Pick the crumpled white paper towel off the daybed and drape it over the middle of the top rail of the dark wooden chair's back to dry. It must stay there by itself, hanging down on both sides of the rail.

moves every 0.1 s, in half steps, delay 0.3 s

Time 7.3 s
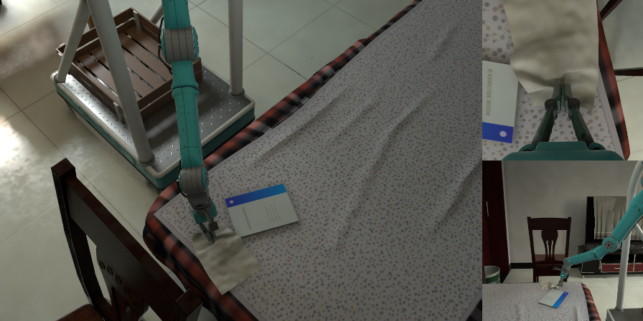C555 R472828406516594471412500453002

hold
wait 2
R499478502498504499500
R499456502496508500500
R500436500496510500500
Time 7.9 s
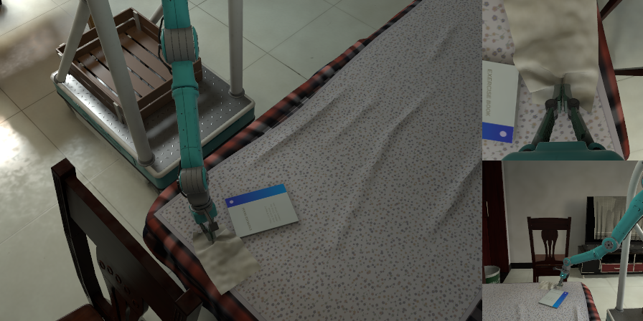C555 R472828406516594471412500453002

R500422500496512500500
R498406499493516501500
R497396497491518501500
R498392495493518501500
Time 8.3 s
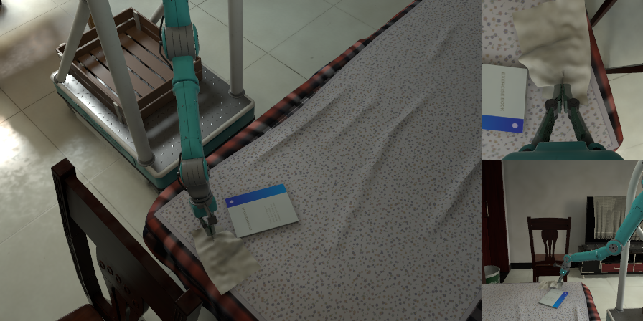C555 R472816406513593467409499459002

R499392493493518501500
R498392488491520501500
R497392488493520501500
R497392486493520501500
